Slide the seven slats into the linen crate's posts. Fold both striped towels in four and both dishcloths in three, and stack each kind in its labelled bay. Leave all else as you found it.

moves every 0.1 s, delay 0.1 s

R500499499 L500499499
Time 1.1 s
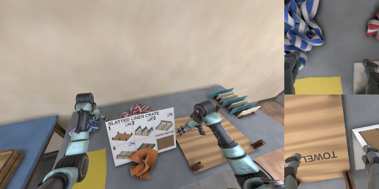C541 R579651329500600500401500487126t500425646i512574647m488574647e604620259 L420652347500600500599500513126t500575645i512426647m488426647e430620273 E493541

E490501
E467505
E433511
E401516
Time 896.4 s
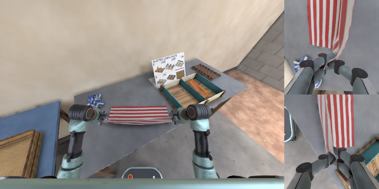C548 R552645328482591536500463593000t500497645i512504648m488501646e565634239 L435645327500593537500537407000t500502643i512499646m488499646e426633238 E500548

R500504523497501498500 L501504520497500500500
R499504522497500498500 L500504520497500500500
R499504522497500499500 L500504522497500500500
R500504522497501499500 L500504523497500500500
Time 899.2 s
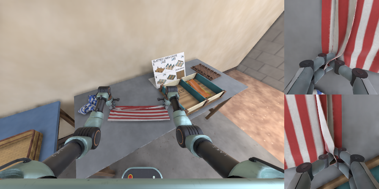C548 R551678372500599510500490599000t500497645i512504648m488500646e555615286 L435678370500599511501511401000t500501643i512499646m488499646e437616285 E500548

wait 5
R500499499
R500499498 L500500497 B501500500
R500499495 L500500495 B504500500
R500500493 L500500493 B506500500
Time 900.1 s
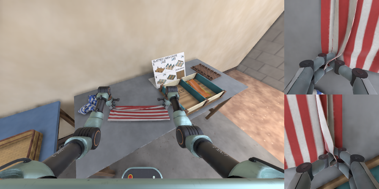C548 R551678372500599510500490599000t500497645i512504648m488500646e555615286 L435678370500599511500511401000t500501643i512499646m488499646e437616284 E500548

R500500492 L499500492 B508500500
R500500491 L500500490 B510500500
R500499488 L500499488 B512500500
R500500486 L500500487 B513500500
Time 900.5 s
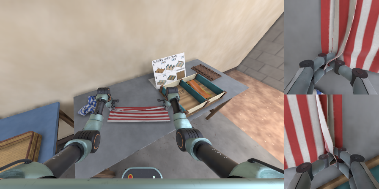C548 R551678369500599511499489599000t500497645i512504648m488500646e555618283 L435678367500599511501511401000t500501643i512499646m488499646e437619281 E500548

R500500485 L500500486 B514500500
R500500484 L500500484 B515500500
R500500484 L500500484 B515500500
R500500483 L500500483 B516500500
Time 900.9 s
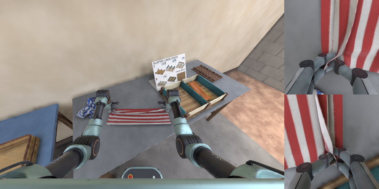C548 R551678363500599511499489599000t500497645i512504648m488500646e554622277 L435678361500599511500511401000t500501643i512499646m488499646e437623275 E500548

R500499483 L500500483 B516500500
R500499484 L500500483 B516500500
R500500484 L500500483 B516500500
R501500485 L500500485 B515500500
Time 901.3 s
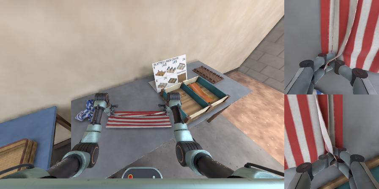C548 R551678356500599511500489599000t500497645i512504648m488500646e553625270 L435678354500599511501511401000t500501643i512499646m488499646e436626269 E500548

R501500485 L500499486 B514500500
R500499488 L500500487 B512500500
R500500489 L500500489 B511500500
R500499490 L500500490 B509500500
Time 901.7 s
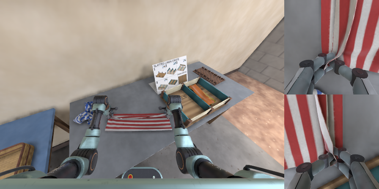C548 R551678350500599511500489599000t500497645i512504648m488500646e553628265 L435678349500599511501511401000t500501643i512499646m488499646e436628263 E500548

R500500492 L500500493 B507500500
R500500495 L500500495 B505500500
R500499497 L500499496
R500499498
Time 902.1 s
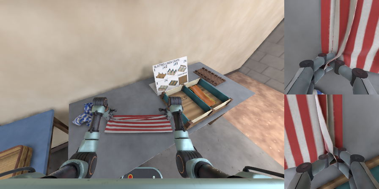C548 R551678347500599510500490599000t500497645i512504648m488500646e553629262 L435678346500599511501511401000t500501643i512499646m488499646e436629260 E500548

hold
hold
hold
hold
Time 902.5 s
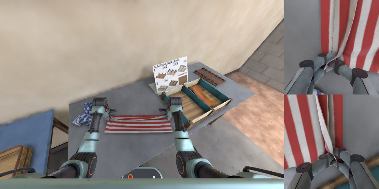C548 R551678347500599510500490599000t500497645i512504648m488500646e553629262 L435678345500599511501511401000t500501643i512499646m488499646e435630260 E500548

R500499500499500500500
R500499500498500500500 L500499500498500500500
R500499500497500500500 L500499501496500500500
R500498501496500500500 L500499502495500500500
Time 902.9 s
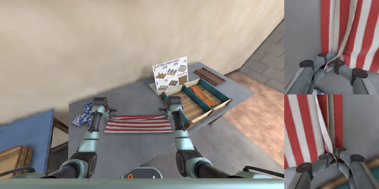C548 R551678347500600508499492600000t500497645i512504648m488500646e553629263 L435678346500600509501509400000t500501643i512499646m488499646e435629261 E500548

R501498502495500500500 L500499502495500500500
R501499502494500500500 L500498503494500500500
R500499502493500500500 L500499503493500500500
R500499503493500500500 L500499503492500500500
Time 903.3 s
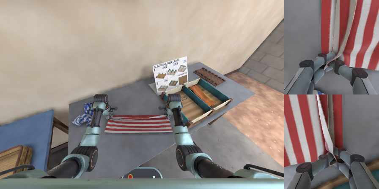C548 R551678348500600500499500600000t500497645i512504648m488500646e553627268 L435678347500600501501501400000t500501643i512499646m488499646e436627266 E500548

R500499503493500500500i500473484 L500499503493501500500
R500498502493500500500 L500498503493501500500
R500498502493501500500 L500498502493500501500
R500499502493501500500 L500498502493500501500
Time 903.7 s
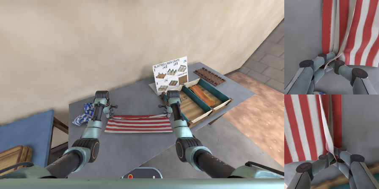C548 R551678349500599490499510599000t500498645i512504648m488500646e554623275 L435678348500599490500490401000t500501643i512499646m488499646e436623274 E500548

R500499502493500500500 L500499503493500500500
R500499502493500500500 L500499503493500500500
R500499503493500500500 L500499502493500500500
R500499502493500500500 L500499502493500500500
